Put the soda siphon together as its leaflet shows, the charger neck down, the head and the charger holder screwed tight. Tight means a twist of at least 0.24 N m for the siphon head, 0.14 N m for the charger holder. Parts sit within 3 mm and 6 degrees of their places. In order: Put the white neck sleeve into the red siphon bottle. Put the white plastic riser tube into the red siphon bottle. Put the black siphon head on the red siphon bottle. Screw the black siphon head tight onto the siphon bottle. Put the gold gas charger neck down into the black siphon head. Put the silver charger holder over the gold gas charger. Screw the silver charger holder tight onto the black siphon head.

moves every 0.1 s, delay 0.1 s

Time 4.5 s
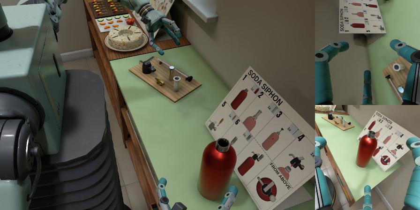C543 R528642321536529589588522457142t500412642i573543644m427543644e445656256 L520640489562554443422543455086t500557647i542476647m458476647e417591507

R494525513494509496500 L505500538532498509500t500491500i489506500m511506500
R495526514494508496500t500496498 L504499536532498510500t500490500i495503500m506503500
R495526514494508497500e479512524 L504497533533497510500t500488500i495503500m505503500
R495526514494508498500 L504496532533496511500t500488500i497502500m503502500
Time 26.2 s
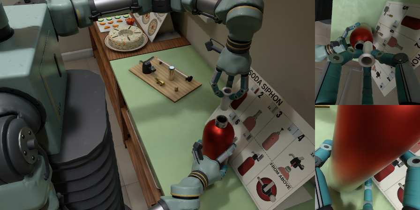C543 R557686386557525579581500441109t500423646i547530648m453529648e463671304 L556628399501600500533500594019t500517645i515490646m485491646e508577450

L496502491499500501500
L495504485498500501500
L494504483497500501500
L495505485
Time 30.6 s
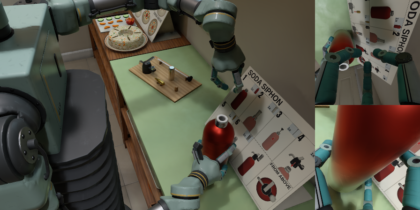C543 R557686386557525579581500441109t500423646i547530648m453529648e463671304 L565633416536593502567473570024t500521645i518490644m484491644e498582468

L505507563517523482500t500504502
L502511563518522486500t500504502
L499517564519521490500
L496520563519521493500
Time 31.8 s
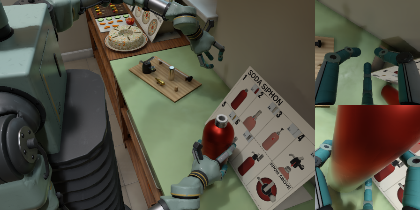C543 R557686387557525579581500442109t500423646i547530648m453529648e463671304 L561657481554583513583450476032t500524647i521488646m479488646e465590497

L476542547514520519500
L475543545513521519500
L476542540512521519500
L477539535511520517500
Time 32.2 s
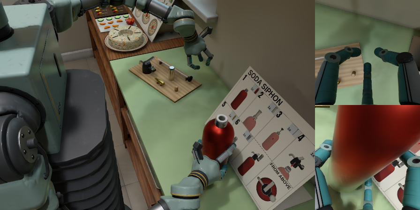C543 R557686387557525579581500442109t500423646i547530648m453529648e463671304 L552672499538591517582475449032t500524647i521488646m479488646e465592497

L481532526509518515500
L485523518507515511500
L490514509505511507500
hold
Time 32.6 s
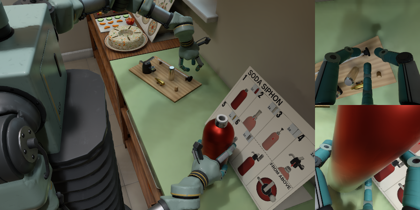C543 R557686387557525579581500442109t500423646i547530648m453529648e463671304 L545685510525595520572496430032t500524647i521488646m479488646e468596495

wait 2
L499498499
hold
L499500499
L499508498
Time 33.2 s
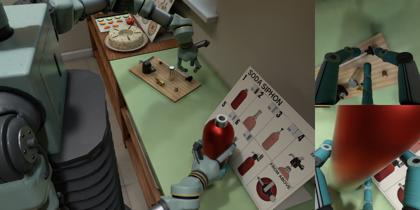C543 R557686386557525579581500442109t500423646i547530648m453529648e463671304 L544687511523595521568500427032t500524647i521488646m479488646e468597494

L499517498
L499524498500501500500
L499526499
L499522499
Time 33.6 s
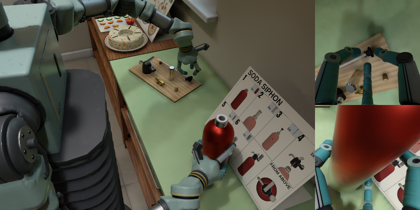C543 R557686387557525579581500442109t500423646i547530648m453529648e463671304 L544693511523595521568500427032t500524647i521488646m479488646e470600493

L498517499
L499512498
L498510499
hold
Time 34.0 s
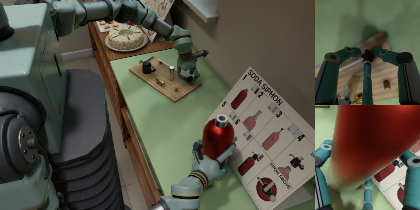C543 R557686387557525579581500442109t500423646i547530648m453529648e463671304 L544700511523595521567500426032t500524647i521488646m479488646e471605490

hold
hold
L499498498t500495500i496502500m503502500
hold
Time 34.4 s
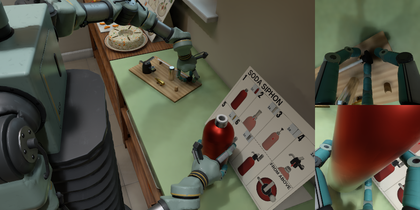C543 R557686387557525579581500442109t500423646i547530648m453529648e463671304 L544702511523595521567500426032t500524647i521488646m479488646e472606490

Lt500495500i496502500
Lt500495500i496503500m503502500
Lt500495500i496502500m503502500
Lt500495500i496503500m503502500
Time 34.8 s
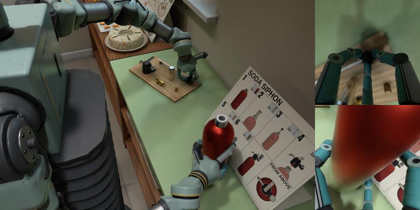C543 R557686387557525579581500442109t500423646i547530648m453529648e463671304 L544702511523595521567500426021t500517647i516491647m483490646e472606490

Lt500495500i496502500m504502500
Lt500495500i500500499m499499500
Lt500495500i500499500m499499500
Lt500499500i498501500m501500500
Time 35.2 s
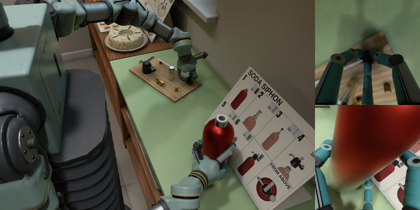C543 R557686387557525579581500442109t500423646i547530648m453529648e463671304 L544702511523595521567500426015t500512647i515492647m483491647e472606490

L499498499t500498498i493504497m506503498
Lt500495496i488507494m511506495
Lt500492496i487508493m513507494
Li488506494
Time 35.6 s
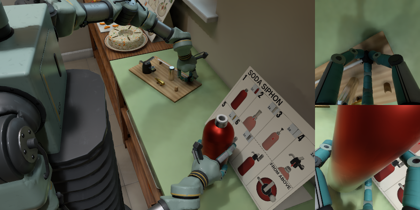C543 R557686387557525579581500442109t500423646i547530648m453529648e463671304 L544702511523595521567500426012t500510646i513493646m485492646e472606490

Lm512505495
Lt500495497i490504495m510504496
Lt500496498i491504496m509503496
hold
hold
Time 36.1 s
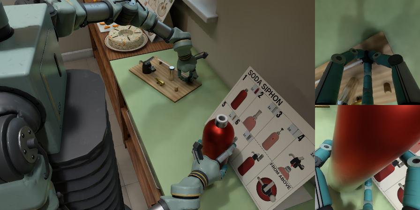C543 R557686387557525579581500442109t500423646i547530648m453529648e463671304 L544702511523595521567500426012t500510646i513493646m484492647e472606490

hold
L499497498
hold
L499497498
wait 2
L499488498
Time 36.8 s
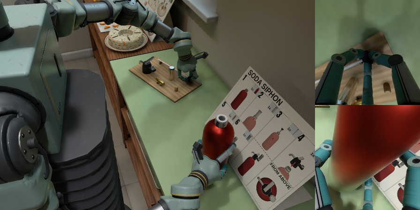C543 R557686387557525579581500442109t500423646i547530648m453529648e463671304 L544702511523595521567500426013t500511646i514493647m485492646e472606490

L500479497
L503470493496501497500
L508466487491502493500
L513459478487504489500e486482513
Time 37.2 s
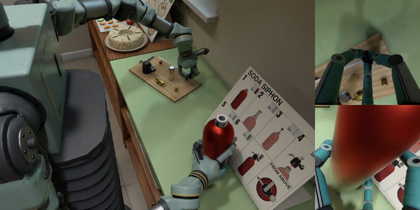C543 R557686387557525579581500442109t500423646i547530648m453529648e463671304 L545695509525595518567497426013t500510646i514493647m485492646e470603492

L519451469484505487500
L520446461483506486500
L520444457483506486500i490504495m511503495
L518444454483507486500t500494497i489505495m512503495
